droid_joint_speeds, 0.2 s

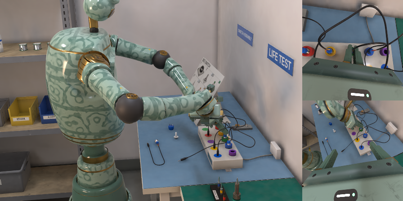R joints 71 69 -77 101 138 -58 -47, 481 -246 252, 21 74 -64, 96 -26 1, 100. L joints 79 -2 -114 61 53 -54 100, 609 -44 92, 65 -13 -75, -19 -98 1, 7. Torso joints 380. Base. Camera 182 -1699 898, 5 93 -35, 100 -7 -4

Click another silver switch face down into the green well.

[0.00, 0.00, 0.00, 0.00, 0.00, 0.00, 0.00, 0.09, -0.01, 0.00, 0.00, -0.01, -0.01, 0.00, 0.00, 0.93, -0.001, 0.000, 0.000, 0.00]
